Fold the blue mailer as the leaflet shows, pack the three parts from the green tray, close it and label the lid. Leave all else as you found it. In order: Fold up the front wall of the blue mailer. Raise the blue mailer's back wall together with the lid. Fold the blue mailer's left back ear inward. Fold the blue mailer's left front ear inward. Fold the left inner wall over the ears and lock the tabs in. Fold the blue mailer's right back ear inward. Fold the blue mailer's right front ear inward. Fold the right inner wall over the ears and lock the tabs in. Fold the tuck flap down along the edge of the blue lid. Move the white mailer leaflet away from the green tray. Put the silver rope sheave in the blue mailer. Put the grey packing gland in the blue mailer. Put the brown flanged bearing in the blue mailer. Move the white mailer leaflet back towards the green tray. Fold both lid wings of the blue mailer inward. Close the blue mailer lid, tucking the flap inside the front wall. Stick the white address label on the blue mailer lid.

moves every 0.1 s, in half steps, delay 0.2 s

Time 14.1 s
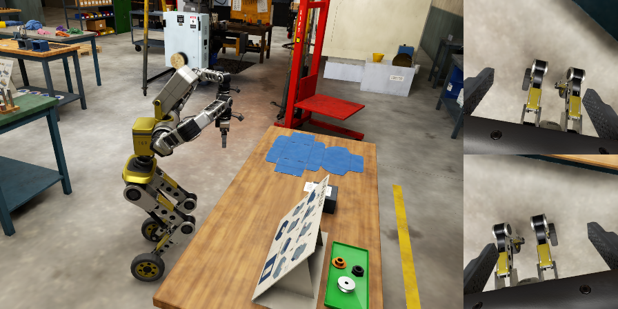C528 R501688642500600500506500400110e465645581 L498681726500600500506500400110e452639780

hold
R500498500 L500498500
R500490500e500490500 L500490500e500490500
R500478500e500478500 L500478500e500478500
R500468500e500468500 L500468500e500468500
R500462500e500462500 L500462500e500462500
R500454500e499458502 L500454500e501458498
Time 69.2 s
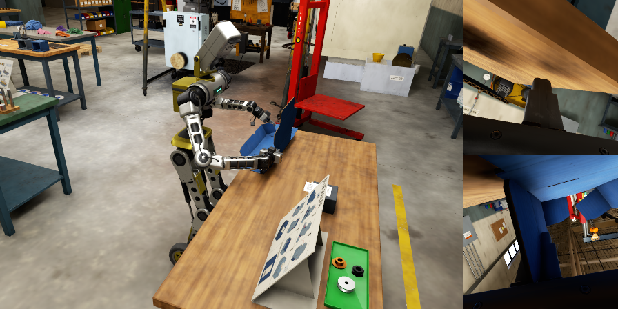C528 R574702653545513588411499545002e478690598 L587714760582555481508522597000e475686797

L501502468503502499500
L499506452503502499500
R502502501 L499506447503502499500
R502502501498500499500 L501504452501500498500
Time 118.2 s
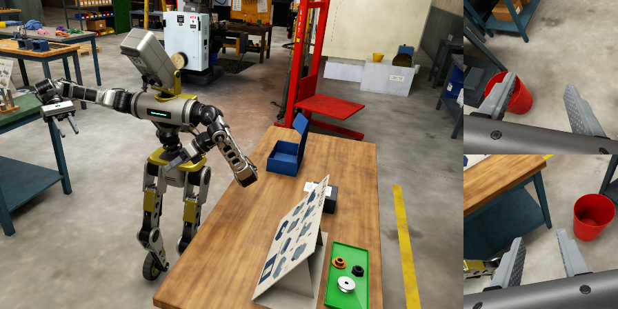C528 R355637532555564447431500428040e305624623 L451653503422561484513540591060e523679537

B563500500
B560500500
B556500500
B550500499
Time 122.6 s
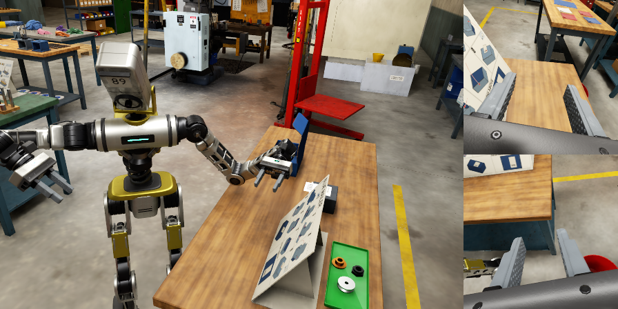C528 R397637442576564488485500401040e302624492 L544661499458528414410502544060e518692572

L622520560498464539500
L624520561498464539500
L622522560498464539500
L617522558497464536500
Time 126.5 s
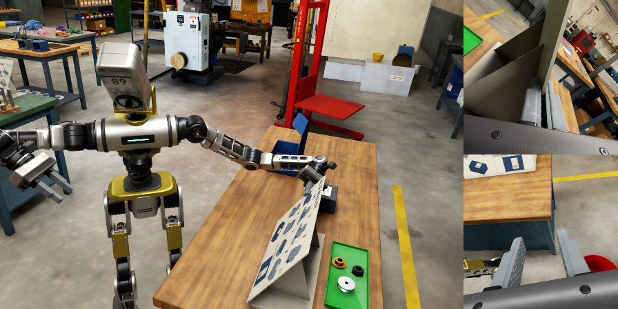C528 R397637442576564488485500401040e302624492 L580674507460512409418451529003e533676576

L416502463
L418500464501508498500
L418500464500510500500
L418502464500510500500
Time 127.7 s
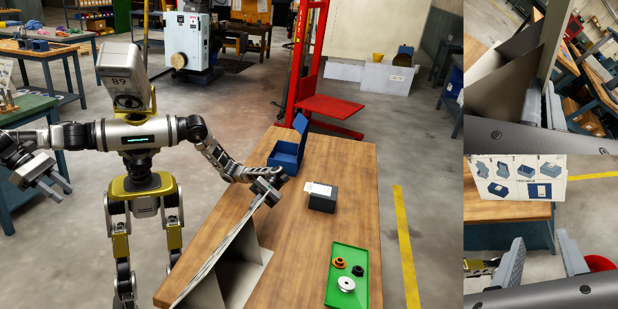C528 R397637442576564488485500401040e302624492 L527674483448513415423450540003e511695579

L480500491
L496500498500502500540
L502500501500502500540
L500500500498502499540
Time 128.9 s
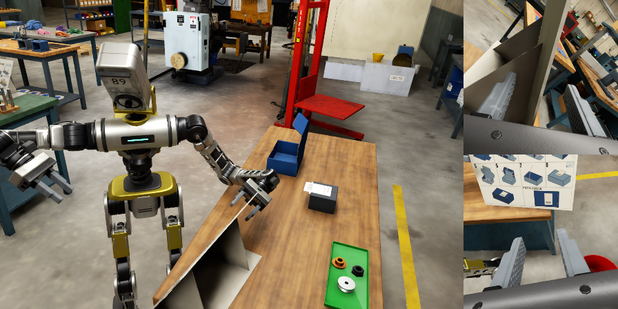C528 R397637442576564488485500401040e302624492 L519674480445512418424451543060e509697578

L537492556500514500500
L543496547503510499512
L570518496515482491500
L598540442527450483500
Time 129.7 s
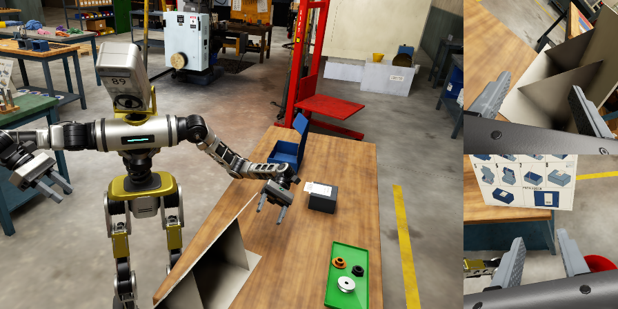C528 R397637442576564488485500401040e302624492 L547682479470535411412455511072e519689580

L616548431533432475500e539474436
L617546433530432476500e527488405
L614542435530432476500e512496379
L605538441529434478500
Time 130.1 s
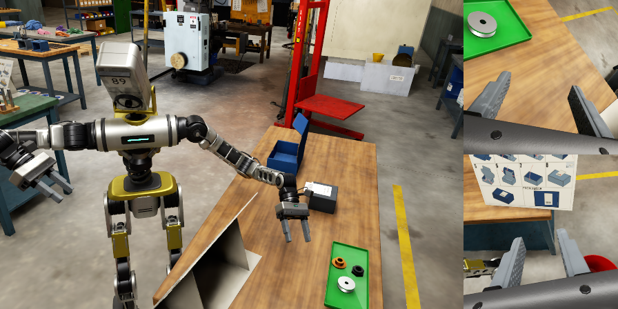C528 R397637442576564488485500401040e302624492 L573693463522558422414474457072e529683571

L579524454521450481500
L549514469515468487500
L522506486508484492500
hold
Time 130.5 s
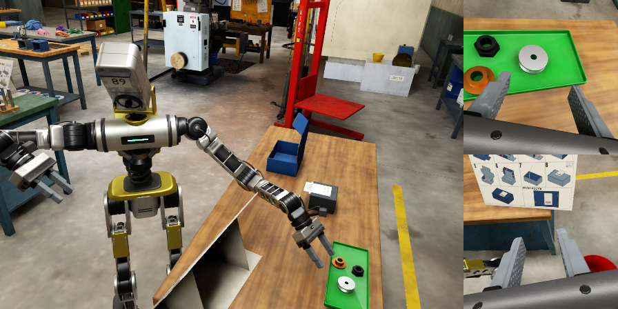C528 R397637442576564488484500401040e302624492 L593700452558565451437497422072e529681544

hold
L499500497
hold
L507506494
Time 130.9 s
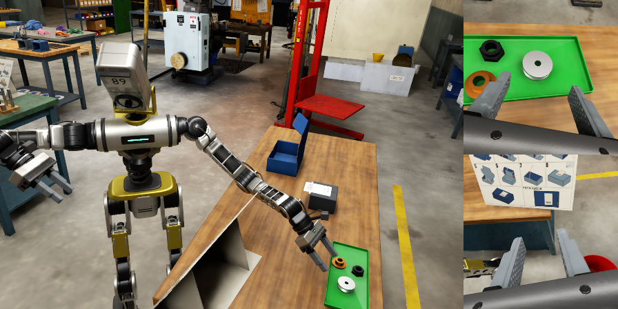C528 R397637442576564488485500401040e302624492 L595701451562564455441500419072e528680539

L520516489500498500500
L534530482
L548544475
L549546473
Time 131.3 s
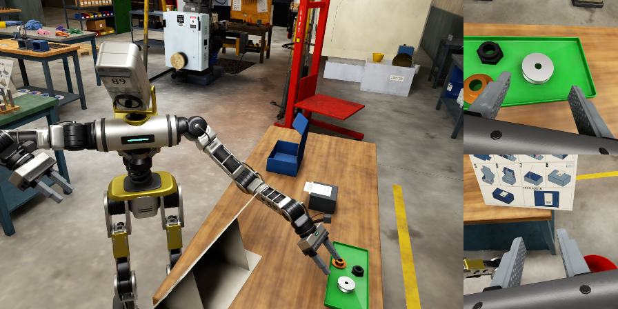C528 R397637442576564488485500401040e302624492 L598703450562564455441500419072e528679537

L539538476
L528526482
L516518488
L510510493
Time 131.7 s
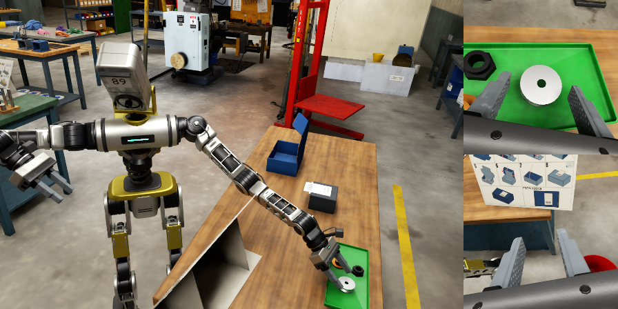C528 R397637442576564488485500401040e302624492 L607713444562565455441500419072e527673525

hold
L501500498500498500460
L500500500500498500460
L500500500500500500460
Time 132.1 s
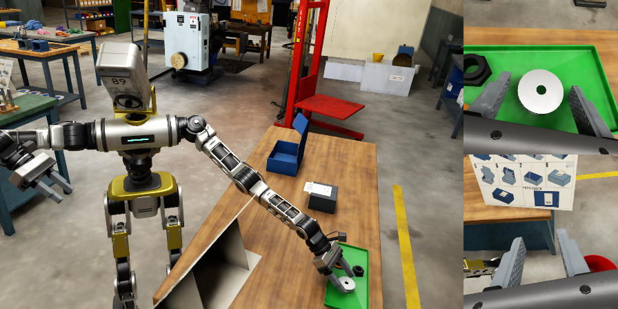C528 R397637442576564488485500401040e302624492 L609714443562564455442500419072e527668520

L501500503500500500490
L501488503500500500490
L499468502500500500490
L490450507
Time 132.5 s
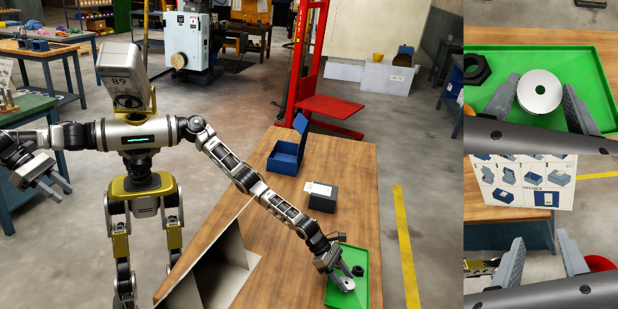C528 R397637442576564488485500401040e302624492 L609714443562564456442500419053e527668520

L474442519
L461440529
L449446545502504501500
L440454566505510504500
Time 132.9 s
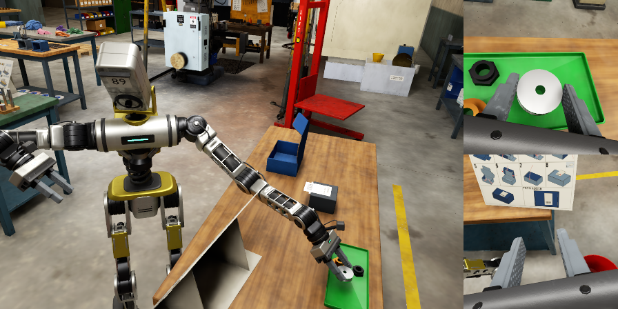C528 R397637442576564488485500401040e302624492 L605703446562564456442500419053e528672527

L436466585506514507500
L434480600507518510500
L433486606510522511500
L433488608511524509500
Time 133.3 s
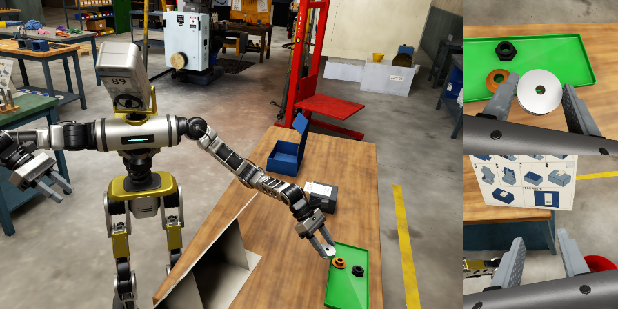C528 R397637442576564488485500401040e302624492 L592694462557568453436500423053e531679546

L433488606511522509500
L435488603510522511500
L447490586509518510500
L464494563506512507500
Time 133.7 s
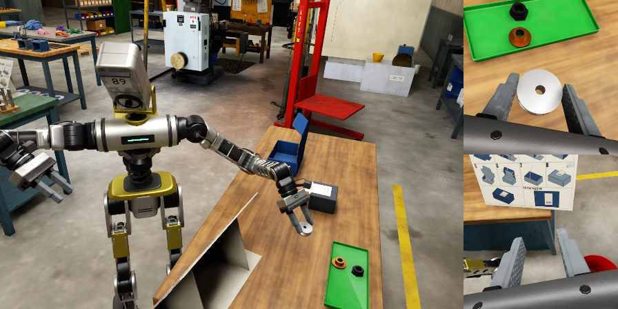C528 R397637442576564488485500401040e302624492 L577691485543575450423501436053e531679573

L480498535503506503500
L494500513502502501500
hold
hold
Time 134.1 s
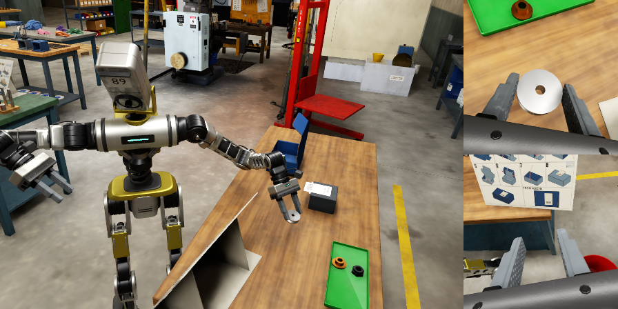C528 R397637442576564488485500401040e302624492 L570690497536579450418500442053e526680584

hold
B500500503
B500500510
B500500521
L501500503 B500500531
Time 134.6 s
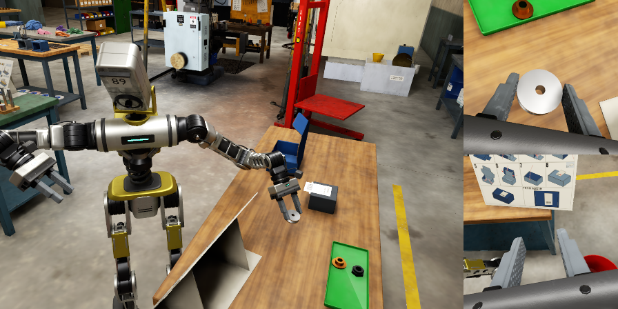C528 R397637442576564488485500401040e302624492 L570690497536579450418500442053e526680584

R502500501 B500500541
B500500550
R502500501 B500500557
L501500503 B500500564
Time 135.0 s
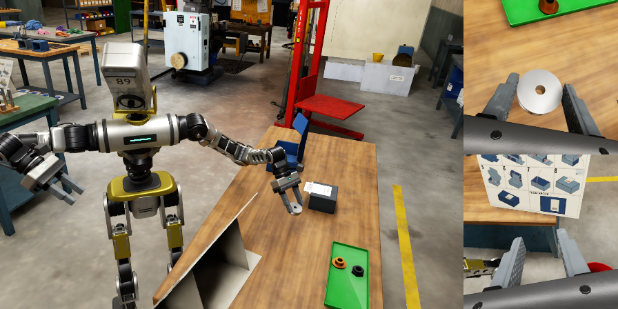C528 R407637440577564495494500400040e309624482 L575690512540579453424500435053e523680594

B500500569
B500500574
R501500498 B500500576
B500500578
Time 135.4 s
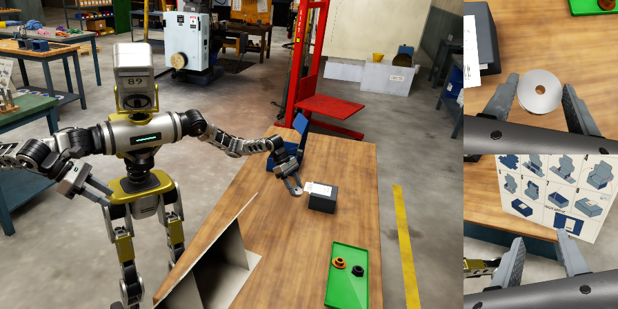C528 R430637441576564510513500401040e325624463 L581690544549579462438500421053e514680615

B500500578
R499500502 B500500576
B500500573
B500500569
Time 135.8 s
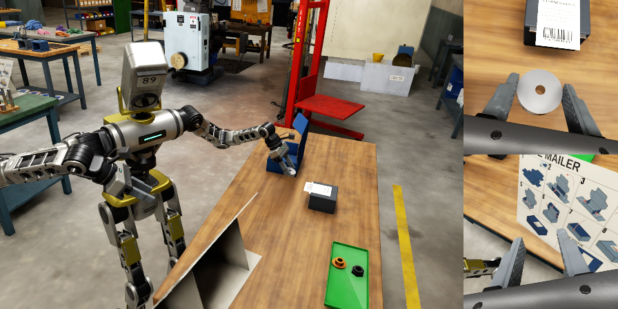C528 R458637447571564528537500407040e351624443 L579690583556579474459500409053e497680636

B500500563
B500500556
B500500549
L501498498 B500500541
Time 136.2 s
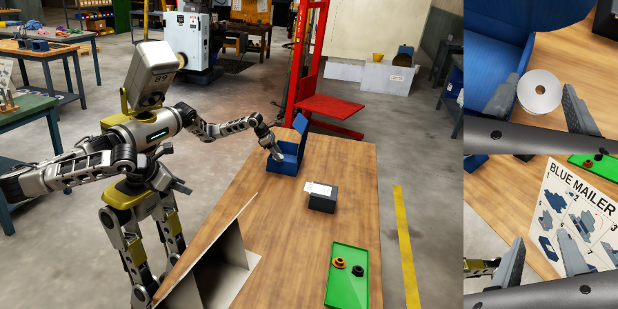C528 R480637459564564543556500417040e376624432 L569690618560579487479500402053e478680652

B500500531
R499500497 B500500520
L501500498 B500500510
R496500498 L502500496
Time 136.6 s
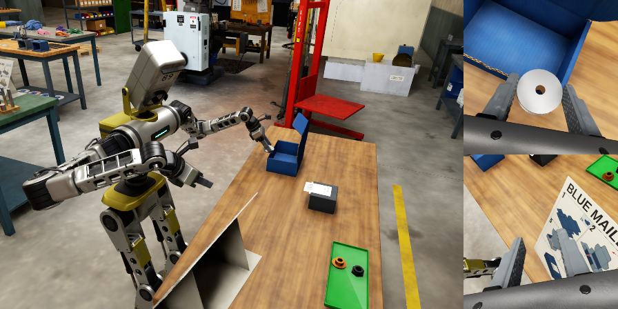C528 R492637468558564551566500425040e393624428 L560690637562579495492500400053e465680659

R498500499
hold
hold
L504500502
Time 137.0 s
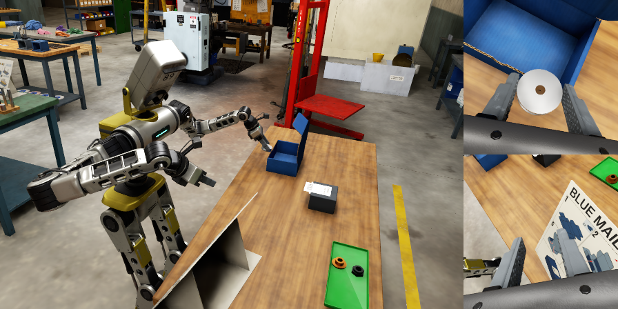C528 R493637469557564552567500426040e394624427 L559690639562579496494500400053e464680660

L516500509500502500500
L536500518500504500500
L567502532500508500500
L594504546500512500500
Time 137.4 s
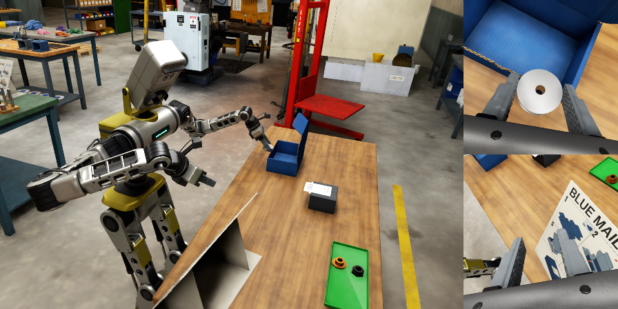C528 R493637469557564552567500426040e395624427 L562691640561579496493500400053e465680660

L606506551500512500500
L605510550501510498500
L584526542501508498500
L564546528501506498500
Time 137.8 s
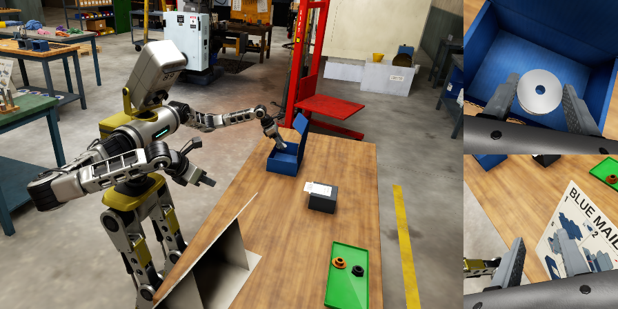C528 R493637469557564551567500426040e395624427 L582692650560579490484500401053e478671661

L541568511501504498500
L522578499
L511568496
L503548497
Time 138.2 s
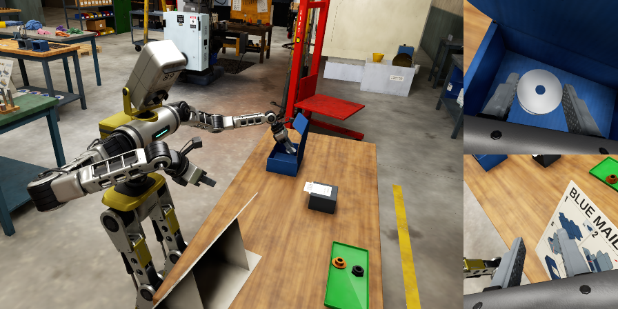C528 R493637469557564551567500426040e395624427 L595706655560579488480500402053e490670654

L501530498
L500518500
hold
L498502499499500502511
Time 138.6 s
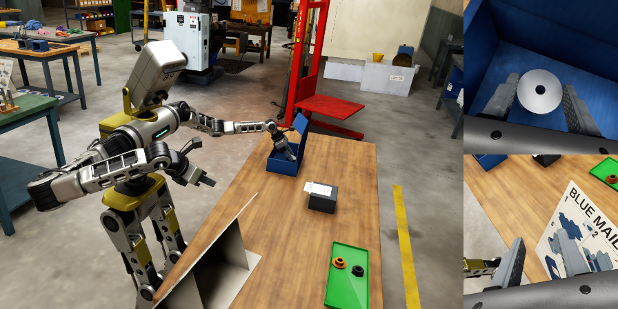C528 R493637469557564552567500426040e395624427 L596714655561579488480500402053e491673651

hold
hold
hold
L500494500
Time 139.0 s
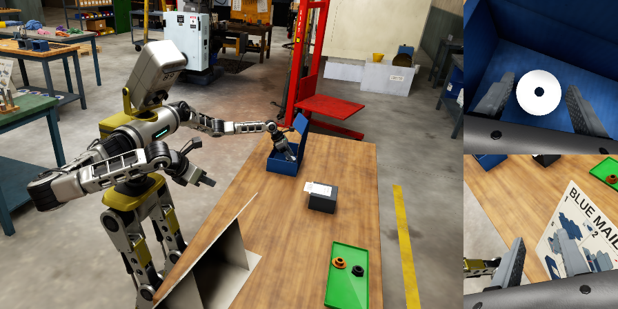C528 R493637469557564552567500426040e395624427 L595714654560579488480500402064e491673651

L497466501
L493432501
L479408497
L462404488500498500497e472480534
L433432464499494502500e450506528
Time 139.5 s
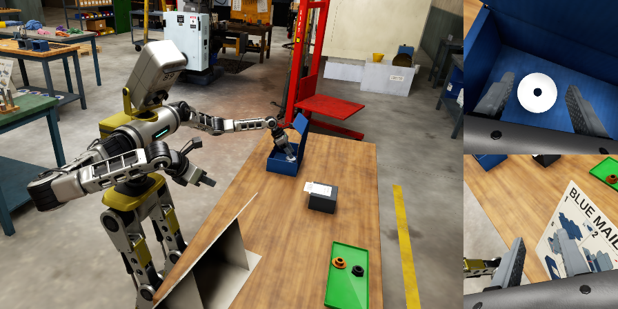C528 R493637469557564552567500426040e395624427 L595706655560579488481500402064e490670654

L406468441500492504500e434528521
L393490431500490504500
L393496431498490504500
L415498445498492504500
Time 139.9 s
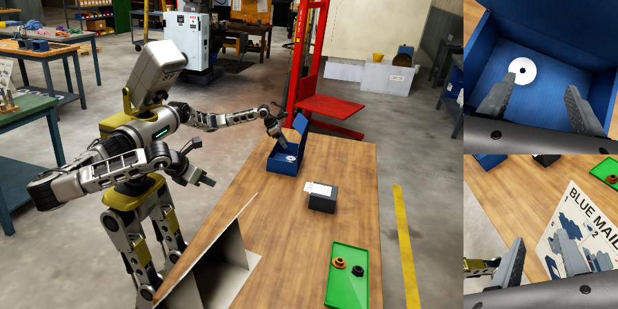C528 R493637469557564552567500426040e395624427 L578691645560580491485500401061e476673660

L444500462501494503500
L473502482
L492502494
hold
